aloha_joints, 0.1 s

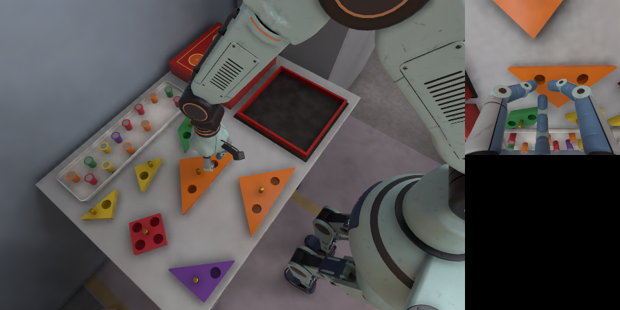R joints -15 36 107 -4 30 -41, 449 129 849, 0 0 -100, 51 86 0, 20, tips 0 -19 147, 15 9 146, -16 9 146. Torso joints 285. Base. Camera 187 365 1514, 30 -37 -88, -79 -61 -1
[-0.268, 0.624, 1.872, -0.066, 0.521, -0.718, 0.14, 0.000, -0.019, 0.147, 0.015, 0.009, 0.146, -0.016, 0.009, 0.146, 0.285, 0.000, 0.000, 0.000]

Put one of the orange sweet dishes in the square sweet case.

[-0.304, 0.652, 1.811, -0.067, 0.551, -0.441, 0.15, 0.000, -0.019, 0.146, 0.016, 0.009, 0.146, -0.016, 0.009, 0.146, 0.285, 0.000, 0.000, 0.000]
